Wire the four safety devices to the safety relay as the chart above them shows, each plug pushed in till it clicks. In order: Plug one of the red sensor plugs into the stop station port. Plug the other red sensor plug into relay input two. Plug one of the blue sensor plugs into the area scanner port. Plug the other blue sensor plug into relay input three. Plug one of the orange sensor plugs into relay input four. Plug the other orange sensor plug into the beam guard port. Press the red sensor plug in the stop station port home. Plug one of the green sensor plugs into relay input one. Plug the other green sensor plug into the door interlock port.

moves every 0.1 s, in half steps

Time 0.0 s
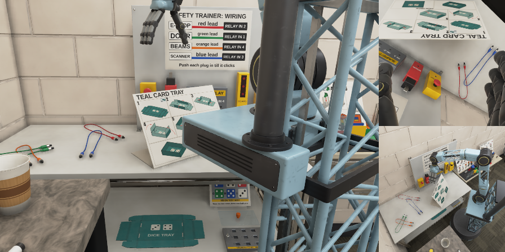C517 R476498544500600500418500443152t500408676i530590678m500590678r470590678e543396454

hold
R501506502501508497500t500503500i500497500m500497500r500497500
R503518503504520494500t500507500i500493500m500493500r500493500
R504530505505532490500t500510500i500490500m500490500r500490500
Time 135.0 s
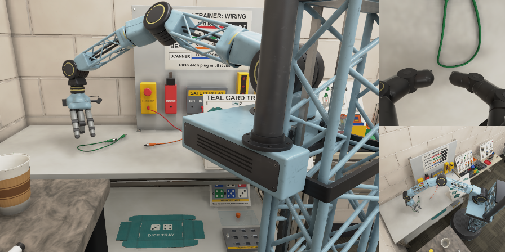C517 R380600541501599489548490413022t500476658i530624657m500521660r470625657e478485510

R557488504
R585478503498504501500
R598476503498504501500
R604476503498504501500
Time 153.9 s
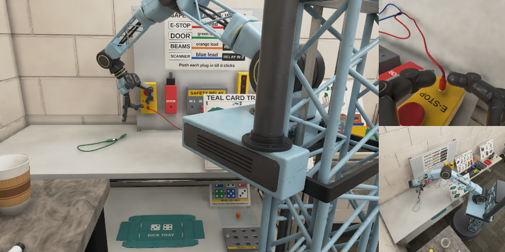C517 R447577577555583513418556492015t500479658i530621660m500518660r470623659e492458509

R469478452497524536500i500503497
R460500462497526542500t500497500m500504500
R448526477500528545500i500504496
R443546492502526544500i500503497
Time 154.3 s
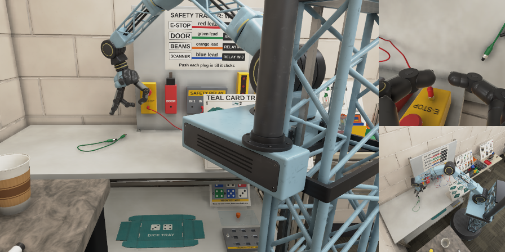C517 R439574567532594505406532507018t500478658i530620661m500519660r470623659e501449508

R440562506503524542500i500503497e527516530
R441568514504522539500i500503497
R447568518505520535500i500503497
R455560516505516530500i500503497
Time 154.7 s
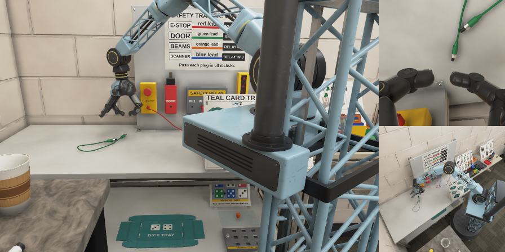C517 R424589569503600505404502526022t500477658i530618663m500522660r470623659e503454514

R466544513507512523500i500503497
R479528508506506515500i500503497
R491512504503502507500i500504496
hold
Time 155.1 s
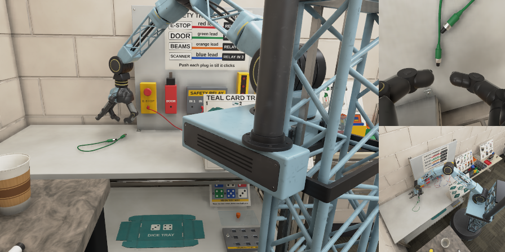C517 R419595571493599508406491532022t500476658i530616665m500522660r470623659e503457515

Ri500506495
R500500500
R499512496
R496534489i500505496
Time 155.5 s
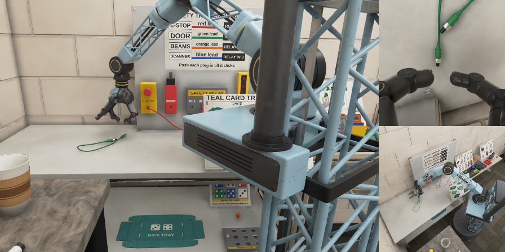C517 R419596571492599508406490532022t500476658i530618663m500522660r470623659e503457515

R495552481i500505496
R494562479501502502500i500505496
R495560481i500505496
R496548489
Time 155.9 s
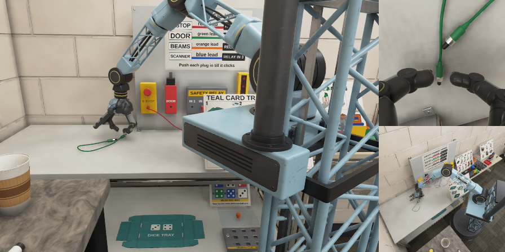C517 R417609566492599509406489533022t500476658i530623659m500522660r470623659e498463516

R498538494
R500530500
R500522500i500502498
hold
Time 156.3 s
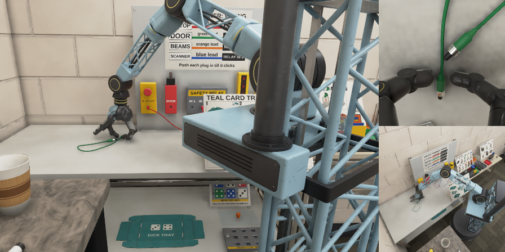C517 R417615566492599509406489533022t500476658i530623659m500522660r470623659e496467517

Rt500501500i500502498m500499500r500502498
Rt500504500m500495500
Rt500504501
Rm500495500
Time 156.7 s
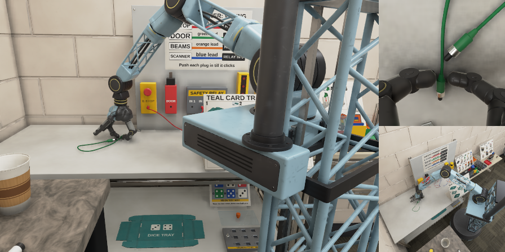C517 R417616566492599509406489533015t500480657i530622659m500518660r470622660e496467517

Rt500503501m500495500
Rt500503501m500495500
Rm500495500
Rt500503500m500495500
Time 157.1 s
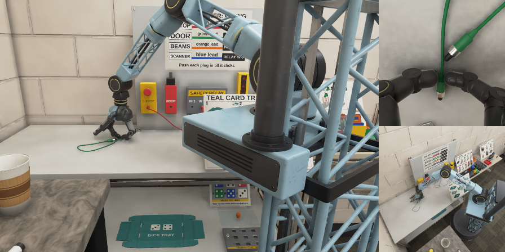C517 R417616566492599509406489533006t500483658i530622659m500513660r470622660e496467517

Rt500503500m500495500
Rt500504500m500495500
Rt500501499i500502498m500497498
Rt500506496i500499500m500489493r500500499
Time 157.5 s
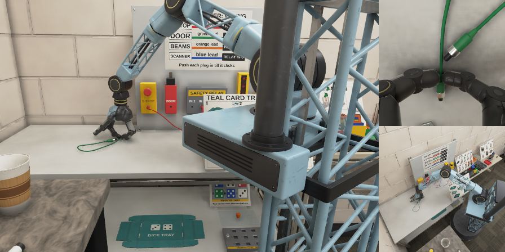C517 R417616566492599509406489533002t500484658i530622660m500510660r470622660e496467517

Rt500511493i500496503m500481487r500496503
Rt500510494i500493506m500484489r500493506
R500498500t500507497i500492506m500488494r500492506
R500482500t500506498i500494504m500490495r500494504
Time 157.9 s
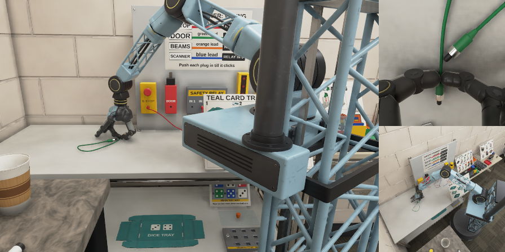C517 R417616566492599509406489533000t500486657i530613667m500508659r470613667e496467517

R500462500i500495503
R502448499i500496503r500496503
R502446499i500494503m500489494r500495503
R500452500
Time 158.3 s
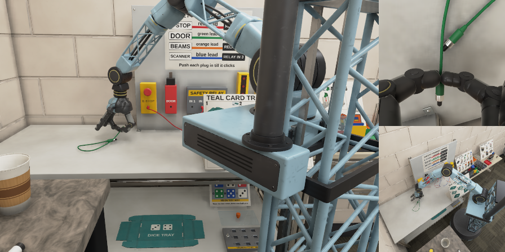C517 R417605566491599509406489532000t500486657i530606672m500508660r470606671e499460515

R500462500t500506497i500499500r500499501
R500478500r500498501
hold
Ri500508495r500499500
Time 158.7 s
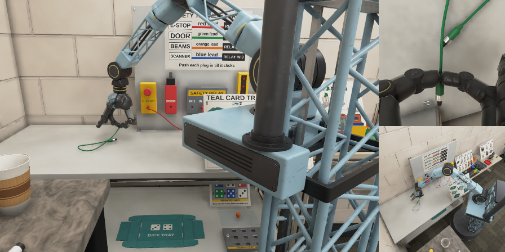C517 R417601566491599509406489533000t500486657i530601675m500508660r470603673e500457514

Rr500499500
R502498499r500498501
R516482492497500499500r500496502e517484500
R533464481497502497500e528462494
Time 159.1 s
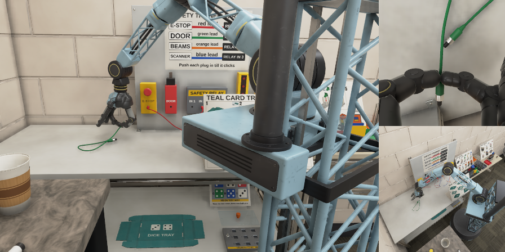C517 R419599565492599508406490533000t500486657i530604673m500508660r470601674e501456514

R551444472498504494500t500507496m500488493r500497501e535440480
R561434463497504493500m500489494r500497501
R567430461497504493500t500508496m500487492r500497501
R569428462496506491500t500510494m500485490r500496501
